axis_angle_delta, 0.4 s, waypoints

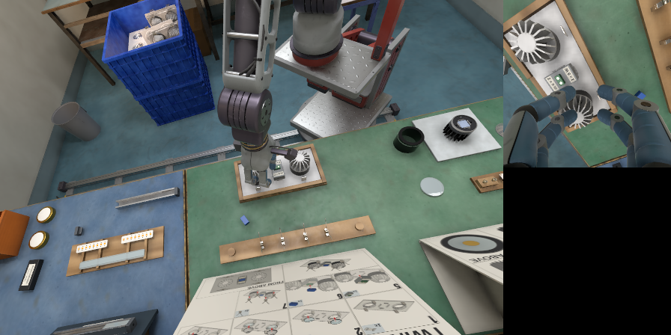R 756 169 98, 0 0 -100, 91 42 0, 27, tips 18 -22 147, 18 22 147, -18 22 147, -18 -22 147. Base. Camera 926 407 655, -25 -43 -87, -66 73 -17

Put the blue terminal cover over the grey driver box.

position: 8.9 0.4 -2.9; rotation: 0.01 -0.01 -1.00 30.5; gripper: 2.7; thumb: 0.0 0.0 0.0; index: 0.0 -0.1 0.0; middle: 0.0 0.0 0.0; ring: 0.0 0.1 0.0
base: 0.0 0.0 0.0
